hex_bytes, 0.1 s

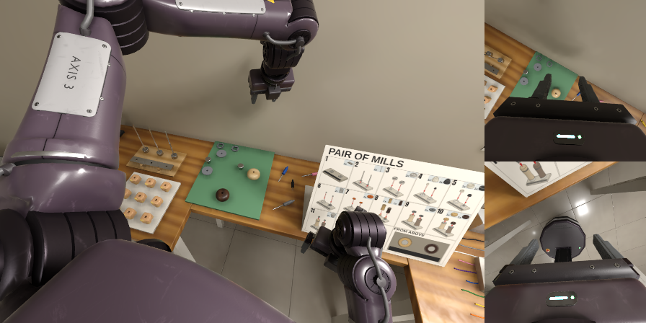R 221 588 155, 0 100 0, 84 0 -55, 110. L 66 356 562, -9 86 50, 99 0 17, 54. Base. Head 33 49. Camera 678, 0 76 65, 100 0 0

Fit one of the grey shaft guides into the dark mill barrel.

8008008008008008000007DE7AA88D8027F380181F800800800800800
